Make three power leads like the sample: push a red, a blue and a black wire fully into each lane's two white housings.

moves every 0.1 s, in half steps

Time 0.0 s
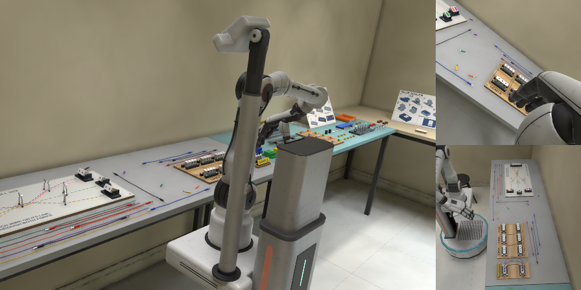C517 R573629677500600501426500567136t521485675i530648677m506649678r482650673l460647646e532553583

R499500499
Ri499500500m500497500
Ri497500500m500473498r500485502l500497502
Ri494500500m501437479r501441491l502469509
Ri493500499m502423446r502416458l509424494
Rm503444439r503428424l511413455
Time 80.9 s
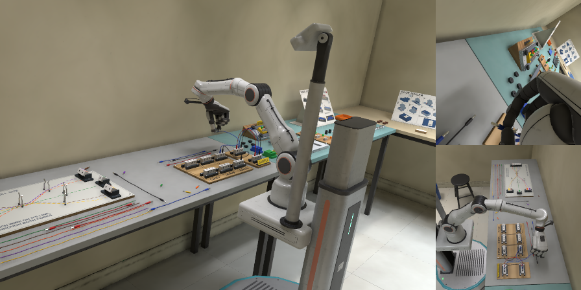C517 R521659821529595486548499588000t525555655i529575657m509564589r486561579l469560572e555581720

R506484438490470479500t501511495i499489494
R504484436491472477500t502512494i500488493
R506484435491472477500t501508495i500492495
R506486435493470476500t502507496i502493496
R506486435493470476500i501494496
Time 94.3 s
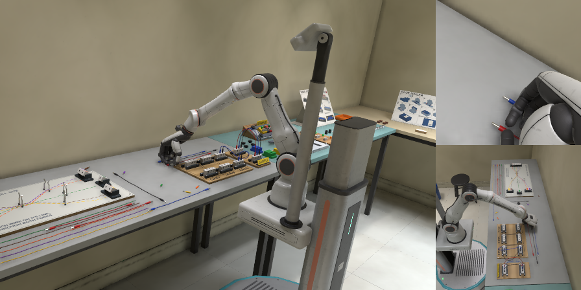C517 R460691756499597478423514562000t524552655i526580657m509562605r486557594l470555585e557568700

Rt500504500i501495500
R504500499t500500499i501495500
R503494500t500501499i501499499m499500500
R503484500t500502498i500498498m500500498r500501498l501500498
R503470500t501504498m500500496r500501496l501501497
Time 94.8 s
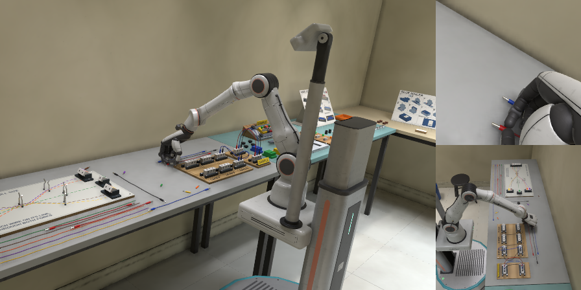C517 R460689756499597477423514563000t524554654i527577656m509562604r486557593l470556584e557567700

R503464500t501505498i500496498m501500495r500500496l501500496
R501474501t501506498i501495498m500500495r499500496l501500496
Rm500500495r499500496l500501496
Rm500500496r500500496l501501497
Rm500500496r500501496l501501497
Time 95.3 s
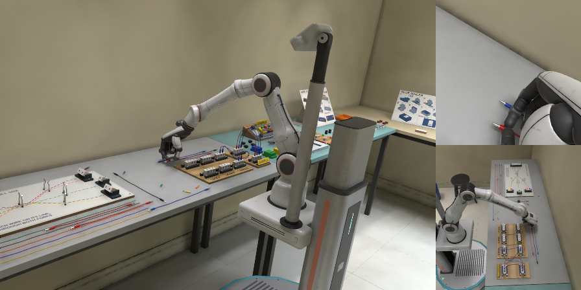C517 R460685756499597477423514563000t525554654i527576656m509562597r486557586l470557578e559566699

R501498499m500500496r500501496l500501497
hold
Rm500500496r500501496l500501497
hold
Rm500501497r500502497l500501498
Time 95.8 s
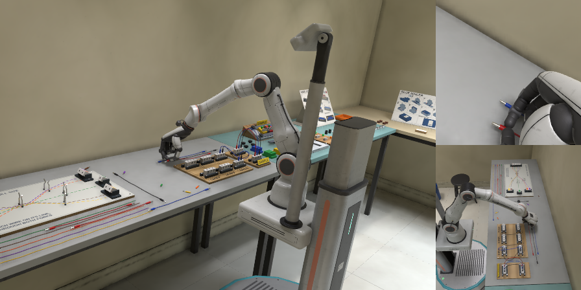C517 R460685756499597477423514563000t525554654i527576656m509562591r486558581l469558573e559566699

R503494500
R507482504503500500500
R510466510506498500500m500501499r499502499
R514442514513496496500
R518426516521496493500
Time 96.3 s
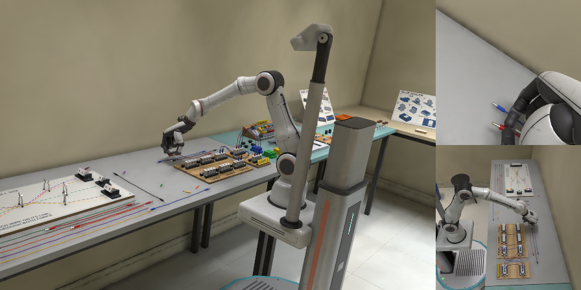C517 R462676759501599484422511562000t525554654i527576656m509564589r486561579l469559573e562564696

R520416517530494490500i501494497
R520414517534492489500t501507497i501493496
R520416517535492487500t501509496i501492495
R520418520534492486500t501510495i501491495
R517422528532492484500t501511495i502489494
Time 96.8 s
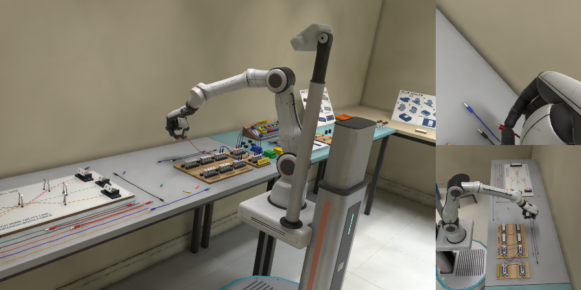C517 R468654766511598515419501559000t524555654i526576656m509564589r486561579l469559573e571558686

R518428538532494482500t501512494
R518432547532494479500t502512494
R517432554531494480500
R518434558532494479500
R518436558532494479500
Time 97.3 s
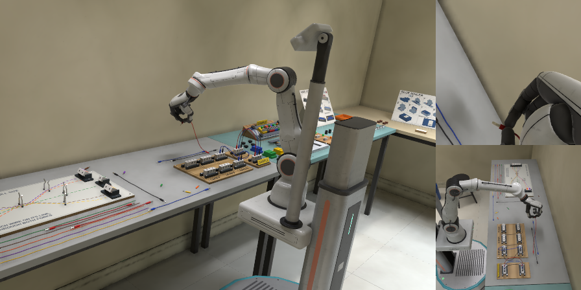C517 R474636781527586543416499554000t525555654i526576656m509564589r486561579l469559573e572557685

R518436555532494479500
R520436557532494479500
R518438558534494480500
R516444561532494482500
R509458565532496482500
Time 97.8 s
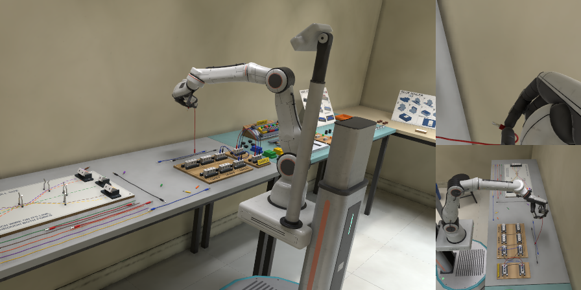C517 R478619798538565566413500550000t525555654i526576656m509564589r486561579l469559573e570558686

R502476572532496482500
R494496576528494486500
R493516572523496489500
R497540551
R503560525507498499500
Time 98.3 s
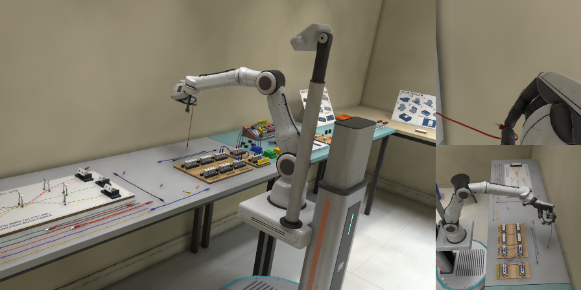C517 R478622816542548577412500548000t525555654i526576656m509564589r486561579l469559573e562563693

R511572503
R520576489503502500500
R537568480503508497500t501510495i502490494l500500499
R552558470503514497500t501511494i502489493
R566544462504520496500
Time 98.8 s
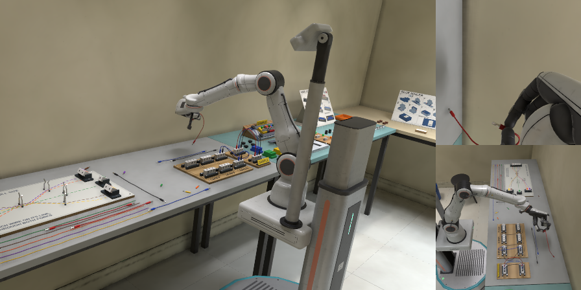C517 R487640811548545575416500554000t524555654i526576656m509564589r486561579l468559572e562563694

R576538457504526496500
R581536456504528496500
R581538456504528493500
R581536456504528493500
R579536457504528493500
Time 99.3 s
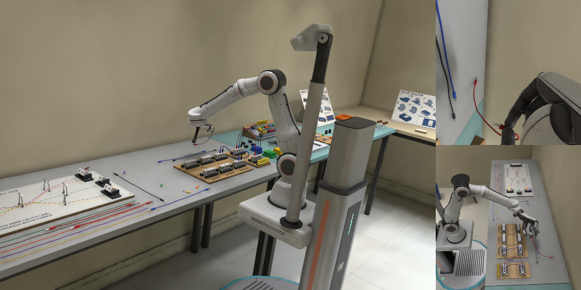C517 R509650799566540564430499572000t524555654i526576656m509564589r486561579l468559572e563562690

R576538460503526494500
R564540465503522494500
R547544473501516496500
R531548480500510497500
R520550486
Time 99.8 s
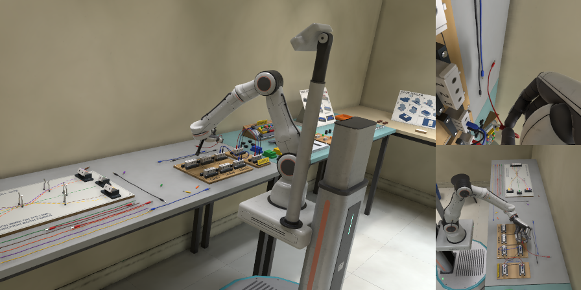C517 R522662791575536555441500580000t524555654i526576656m509564589r486561579l468559572e560563691

R513546490
R508534491
R506520494500502500500t501511495
Rt501510495i502490494
Rt501506497i501494496m500500499
